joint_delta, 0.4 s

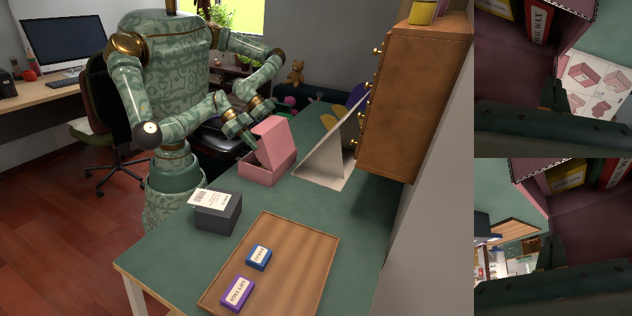R joints 55 29 -77 120 37 -115 123, 509 -98 139, 81 -7 -58, 12 99 5, 2. L joints 82 27 -105 118 48 -108 142, 516 87 140, 81 4 -59, -8 100 -4, 2. Torso joints 320. Base. Camera 926 -889 629, -45 73 -52, 84 54 2

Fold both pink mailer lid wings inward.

R468517377483244550576498 L407488438485286416585498 B500500500
